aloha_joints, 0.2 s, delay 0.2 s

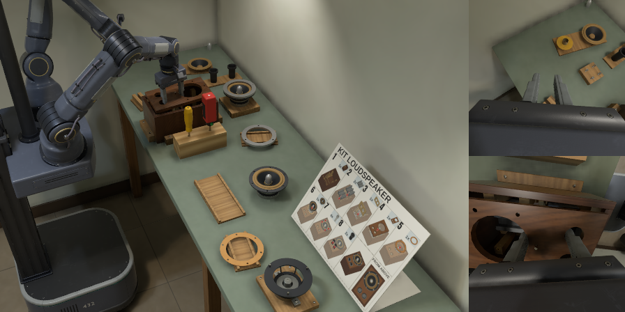R joints -7 43 21 88 143 -61 123, 503 -55 949, 4 4 -100, -98 -19 -5, 62. L joints 4 20 30 123 100 -72 123, 435 241 1017, 42 54 -73, 78 -62 0, 24. Torso joints 514. Base. Camera -44 -1750 2109, 33 70 -63, 90 -43 0
[0.062, 0.349, 0.529, 2.145, 1.750, -1.260, 2.144, 0.22, -0.121, 0.753, 0.373, 1.545, 2.497, -1.072, 2.152, 0.57, 0.514, 0.000, 0.000, 0.000]

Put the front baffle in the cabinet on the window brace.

[0.062, 0.349, 0.529, 2.145, 1.750, -1.260, 2.145, 0.22, -0.113, 0.749, 0.365, 1.573, 2.485, -1.040, 2.162, 0.48, 0.514, 0.000, 0.000, 0.000]
